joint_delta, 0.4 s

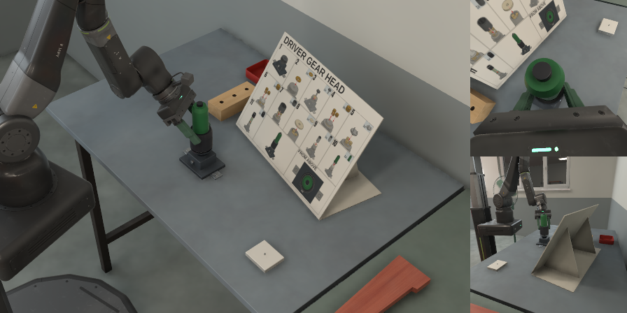R joints 20 41 122 -104 31 -26, 444 -245 892, 17 -60 -78, -96 -27 -1, 57. Torso joints 470. Base. Camera -607 -1080 2022, 61 42 -67, 57 -82 0

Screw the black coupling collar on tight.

R410534392904626404491
